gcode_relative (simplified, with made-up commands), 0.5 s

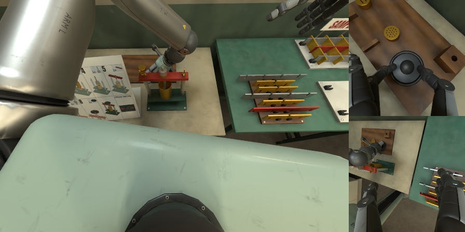R 516 -254 1145, 15 38 -91, 42 -86 -29, 126, tips 0 -75 145, 23 74 147, 0 74 147, -23 74 147. L 591 172 809, 33 48 -81, 82 -57 -1, 45, tips 0 32 145, 23 -100 131, 0 -30 147, -23 -103 129. Base. Head 9 69. Camera 110 7 1346, 35 5 -93, 15 -99 0

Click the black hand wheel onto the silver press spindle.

T1 G91 G1 X0.3 Y0.0 Z-0.1
T2 G91 G1 X2.3 Y3.1 Z-10.4 A0.0 B0.0 C0.0 S13.0
T2 M100 (thumb) 0.0 -19.4 -4.9
T2 M100 (index) 0.0 4.4 3.2
T2 M100 (middle) 0.0 26.5 -8.0
T2 M100 (ring) 0.0 5.1 4.2
